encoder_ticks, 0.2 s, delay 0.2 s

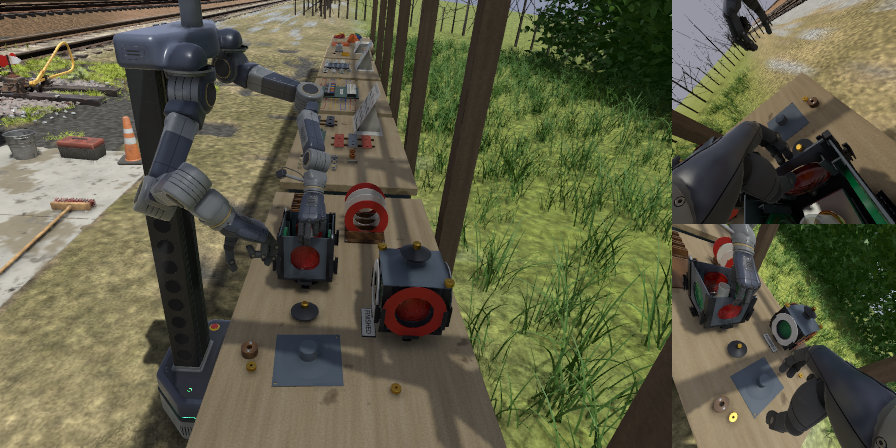R joints 97 49 -39 75 70 -106 -72, 294 -572 301, 0 0 -100, 87 50 0, 58, tips 15 10 124, 24 83 125, 6 83 125, -10 40 66, -21 39 59. L joints -19 73 -106 53 107 -29 -29, 390 -269 182, -2 -6 -100, 0 100 -6, 17, tips 15 -30 124, 24 -61 125, 6 -61 125, -10 -42 59, -22 -40 54. Torso joints 818. Base. Camera 480 -1352 841, 0 87 -48, 100 3 5
3153,2608,1605,2905,2844,842,1233,58,15,10,124,24,83,125,6,83,125,-10,40,66,-21,39,59,1827,2878,839,2651,3264,1715,1717,17,15,-30,124,24,-61,125,6,-61,125,-10,-42,59,-22,-40,54,818,0,0,2048

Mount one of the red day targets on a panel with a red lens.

3154,2607,1604,2906,2843,843,1232,57,15,10,124,24,83,125,6,83,125,-10,40,65,-21,39,59,1877,2937,842,2726,3252,1684,1762,23,15,-28,124,24,-66,125,6,-66,125,-10,-41,64,-22,-40,58,820,0,0,2048
